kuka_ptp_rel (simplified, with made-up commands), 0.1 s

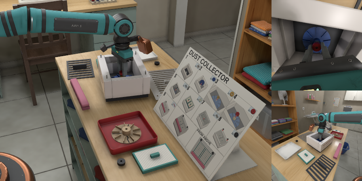R joints 26 12 88 0 80 -15, 707 -315 78, 0 0 -100, 19 98 0, 28. Camera -144 -1240 775, 60 59 -54, 70 -71 1

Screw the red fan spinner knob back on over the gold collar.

PTP_REL {A1 0.00, A2 -0.02, A3 0.02, A4 -0.01, A5 -0.04, A6 12.05}
GRIP(0.1)
